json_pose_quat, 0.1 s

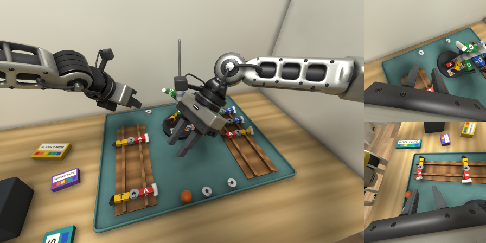R 380 -60 117, -22 60 -77, 94 35 0, 34. L 570 47 129, 52 -38 -77, -58 -81 1, 34. Base. Head -12 42. Camera 122 -17 429, 73 -16 -66, -21 -98 0
{"right": {"position": [0.380, -0.060, 0.117], "rotation": [0.279, -0.537, -0.771, -0.196], "gripper": 0.034}, "left": {"position": [0.570, 0.047, 0.129], "rotation": [0.107, 0.895, -0.285, 0.325], "gripper": 0.034}, "base": [0.000, 0.000, 0.000], "head": [-0.210, 0.726]}

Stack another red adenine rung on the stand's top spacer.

{"right": {"position": [0.358, -0.016, 0.109], "rotation": [0.284, -0.519, -0.783, -0.189]}, "left": {"position": [0.582, 0.075, 0.112], "rotation": [0.122, 0.876, -0.339, 0.319]}}
